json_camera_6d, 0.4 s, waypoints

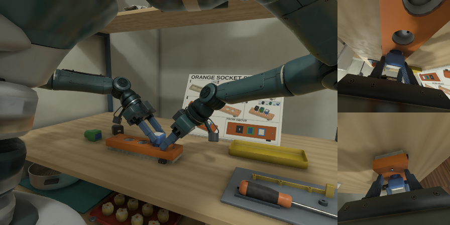R 0 97 655, -59 68 44, -45 18 -88, 58. L -37 75 669, 62 77 -16, 45 -18 88, 45. Base. Camera 281, 1 -98 -20
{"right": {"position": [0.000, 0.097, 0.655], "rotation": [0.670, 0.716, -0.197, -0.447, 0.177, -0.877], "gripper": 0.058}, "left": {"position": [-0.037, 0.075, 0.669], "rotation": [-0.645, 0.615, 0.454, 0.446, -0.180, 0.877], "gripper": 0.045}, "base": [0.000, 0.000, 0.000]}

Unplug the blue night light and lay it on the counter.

{"right": {"position": [0.001, 0.074, 0.650], "rotation": [0.677, 0.706, -0.207, -0.450, 0.174, -0.876], "gripper": 0.058}, "left": {"position": [-0.047, 0.032, 0.662], "rotation": [-0.662, 0.573, 0.484, 0.455, -0.206, 0.866], "gripper": 0.036}, "base": [0.000, 0.000, 0.000]}
